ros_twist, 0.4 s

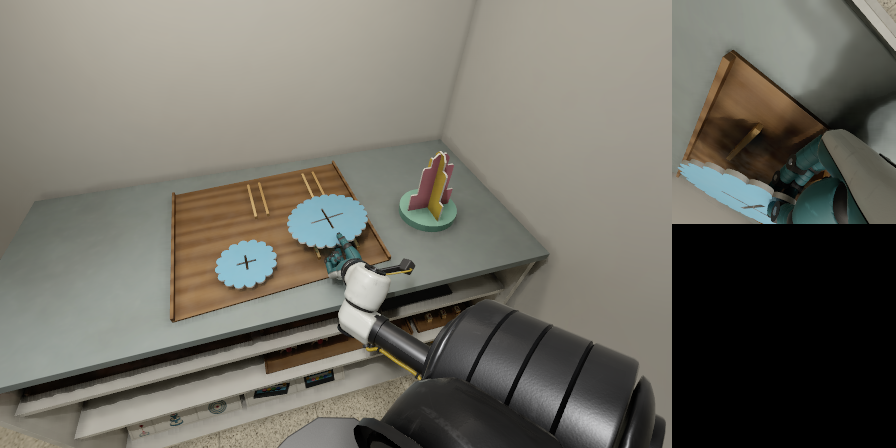R 426 -453 73, 90 -44 8, 7 -4 -100, 0, tips 15 38 124, 24 53 126, 6 54 125, -10 40 61, -21 40 55. Base. Head -45 45. Camera 48 -62 679, 50 -50 -71, -71 -71 0

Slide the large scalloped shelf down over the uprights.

twist: {linear: {x: -0.012, y: 0.007, z: 0.062}, angular: {x: -0.11, y: -0.23, z: 0.02}}
gripper: {position: 0.000}
thumb: {thumb_x: 0.000, thumb_y: 0.000, thumb_z: 0.000}
index: {index_x: 0.000, index_y: 0.000, index_z: 0.000}
middle: {middle_x: 0.000, middle_y: 0.000, middle_z: 0.000}
ring: {ring_x: 0.000, ring_y: 0.002, ring_z: -0.007}
little: {little_x: -0.002, little_y: 0.002, little_z: -0.006}
cmd_vel: {linear: {x: 0.000, y: 0.000}, angular: {z: 0.000}}
head: {pan: 0.00, tilt: 0.00}
